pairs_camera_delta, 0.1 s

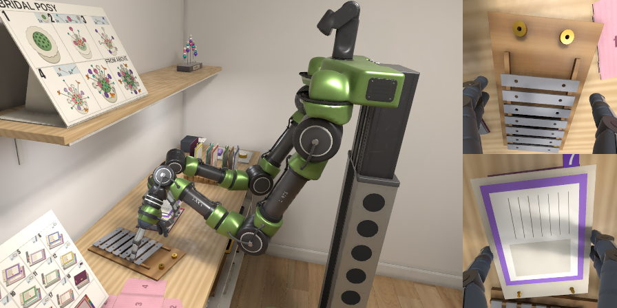R -288 223 1356, -5 91 40, 97 13 -18, 126, tips 0 -72 146, 12 73 147, -12 73 146. L -277 303 1129, -12 91 39, -45 30 -84, 126, tips 0 79 144, 12 -77 144, -12 -78 145. Base. Camera 760, 6 -93 -36

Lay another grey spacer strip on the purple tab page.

R: position x=+0 y=+4 z=+2 rotation rx=-0.1 ry=+0.0 rz=+0.1 grip=-13 thumb thumb_x=+0 thumb_y=+8 thumb_z=+3 index index_x=+0 index_y=-7 index_z=+3 middle middle_x=+0 middle_y=-5 middle_z=+2 | L: position x=+0 y=+7 z=+2 rotation rx=-0.7 ry=-0.1 rz=+0.1 thumb thumb_x=+0 thumb_y=+0 thumb_z=+0 index index_x=+0 index_y=-1 index_z=+0 middle middle_x=+0 middle_y=+0 middle_z=+0 | base forward=+0 left=+0 turn_left=+0.0
